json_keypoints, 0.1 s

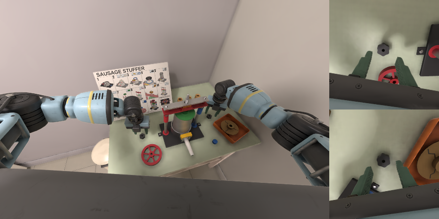R 609 -274 54, -1 0 -100, -35 -94 0, 50. L 445 149 69, 0 0 -100, 6 -100 0, 50. Base. Camera 161 4 616, 64 3 -77, 5 -100 0
{"right": {"points": [609.8, -274.5, 174.4, 621.5, -241.3, 54.5, 596.8, -306.8, 54.4]}, "left": {"points": [445.7, 148.9, 188.8, 447.4, 113.6, 68.9, 442.9, 183.6, 68.7]}, "base": [0.0, 0.0, 0.000]}

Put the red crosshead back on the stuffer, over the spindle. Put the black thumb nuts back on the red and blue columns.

{"right": {"points": [609.8, -274.7, 174.5, 621.5, -241.5, 54.5, 596.8, -307.0, 54.4]}, "left": {"points": [445.0, 149.4, 178.8, 446.9, 114.3, 58.8, 442.5, 184.2, 58.7]}, "base": [0.0, -0.2, 0.000]}
